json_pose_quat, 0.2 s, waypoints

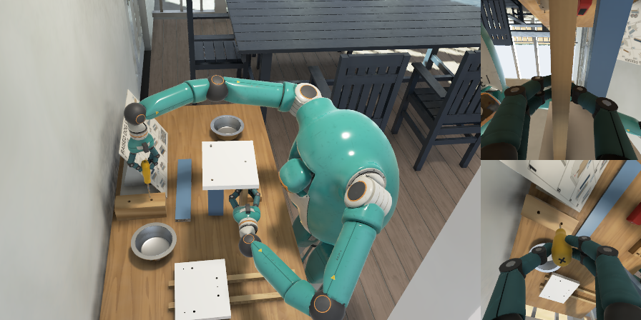R 632 -215 251, 0 0 -100, -93 -36 1, 17, tips 0 -18 144, 12 14 145, -12 19 146. L 312 -37 232, -19 -98 -2, 98 -19 3, 11, tips 0 14 145, 12 -14 146, -12 -14 146. Base. Camera 619 884 1283, -22 -70 -68, -96 27 4
{"right": {"position": [0.632, -0.215, 0.251], "rotation": [0.003, 0.825, -0.565, 0.000], "gripper": 0.017, "thumb": [0.000, -0.018, 0.144], "index": [0.012, 0.014, 0.145], "middle": [-0.012, 0.019, 0.146]}, "left": {"position": [0.312, -0.037, 0.232], "rotation": [0.453, 0.559, 0.445, -0.533], "gripper": 0.011, "thumb": [0.000, 0.014, 0.145], "index": [0.012, -0.014, 0.146], "middle": [-0.012, -0.014, 0.146]}, "base": [0.000, 0.000, 0.000]}

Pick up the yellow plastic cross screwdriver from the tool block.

{"right": {"position": [0.632, -0.215, 0.253], "rotation": [0.004, 0.825, -0.565, -0.001], "gripper": 0.003, "thumb": [0.000, 0.015, 0.124], "index": [0.012, -0.011, 0.133], "middle": [-0.012, -0.011, 0.132]}, "left": {"position": [0.312, -0.037, 0.233], "rotation": [0.456, 0.559, 0.447, -0.530], "gripper": 0.000, "thumb": [0.000, -0.022, 0.121], "index": [0.012, 0.016, 0.130], "middle": [-0.012, 0.014, 0.132]}}
